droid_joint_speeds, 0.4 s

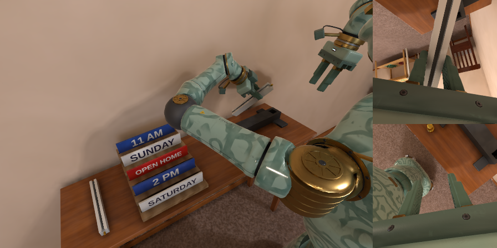R joints 119 39 -60 130 -105 117 -6, 372 -96 315, 13 29 -95, 90 -43 -1, 43. L joints 112 30 -89 91 -73 70 86, 538 -11 225, -13 -71 -70, 81 -48 33, 25. Torso joints 185. Base. Camera 1 511 638, 74 -27 -61, -40 -91 -8

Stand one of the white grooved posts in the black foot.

[0.00, 0.00, 0.00, 0.00, 0.00, 0.00, 0.00, 0.61, -0.16, -0.25, 0.15, -0.22, 0.25, -0.48, 0.56, 1.00, -0.002, 0.000, 0.000, 0.000]
